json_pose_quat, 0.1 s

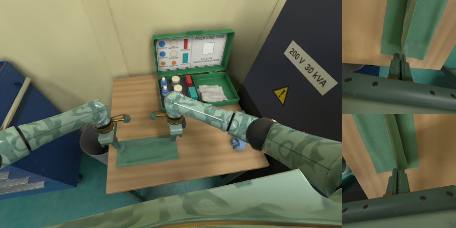R 396 -84 48, -19 6 -98, 98 -5 -19, 2. L 412 167 47, -19 -4 -98, -98 5 19, 2. Base. Head -11 56. Camera 105 -14 687, 55 -11 -83, -20 -98 0
{"right": {"position": [0.396, -0.084, 0.048], "rotation": [0.085, -0.723, -0.684, 0.049], "gripper": 0.002}, "left": {"position": [0.412, 0.167, 0.047], "rotation": [0.084, 0.689, -0.718, -0.050], "gripper": 0.002}, "base": [0.000, 0.000, 0.000], "head": [-0.199, 0.980]}

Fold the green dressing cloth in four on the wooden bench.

{"right": {"position": [0.399, -0.085, 0.038], "rotation": [0.089, -0.723, -0.683, 0.052], "gripper": 0.004}, "left": {"position": [0.415, 0.166, 0.037], "rotation": [0.086, 0.689, -0.718, -0.053], "gripper": 0.004}, "head": [-0.198, 0.980]}
